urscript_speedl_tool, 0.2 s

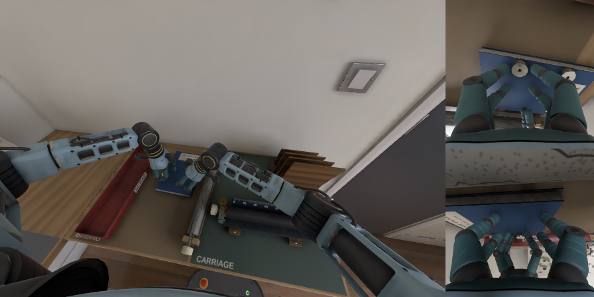R -150 542 337, -57 81 15, -26 0 -97, 60, tips 19 -38 131, 19 38 131, -19 38 131, -19 -38 131. L -229 550 363, 8 100 0, 3 0 100, 32, tips 19 24 131, 19 -24 131, -19 -23 131, -19 23 131. Base. Camera 587, 0 74 68, 100 0 0

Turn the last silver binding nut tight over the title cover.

speedl(in_tool([0.000, 0.000, 0.000, 0.00, 0.00, 0.00]), a=5) # right
rq_move(95) # right
set_thumb([0.000, 0.000, 0.000]) # right
set_index([0.000, 0.000, 0.000]) # right
set_middle([0.000, 0.000, 0.000]) # right
set_ring([0.000, 0.000, 0.000]) # right
speedl(in_tool([0.006, 0.036, -0.001, -0.19, 0.00, -2.05]), a=5) # left
rq_move(183) # left
set_thumb([0.000, 0.000, 0.000]) # left
set_index([0.000, 0.000, 0.000]) # left
set_middle([0.000, 0.000, 0.000]) # left
set_ring([0.000, 0.000, 0.000]) # left
set_base([0.000, 0.000, 0.00])
